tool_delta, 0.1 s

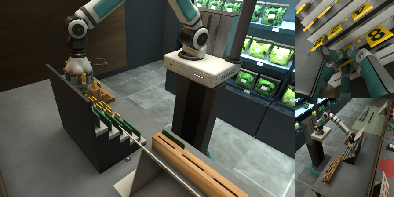R -265 414 682, -6 100 -6, -74 -9 -67, 13, tips 0 -11 145, 10 -3 148, 8 14 147, -7 14 147, -9 -3 149. Base. Camera 627, 2 55 84, 100 -3 0

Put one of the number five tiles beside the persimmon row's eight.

R501502508498500500487t500502499i496505497m498495498r502494497l505506497 B500500500
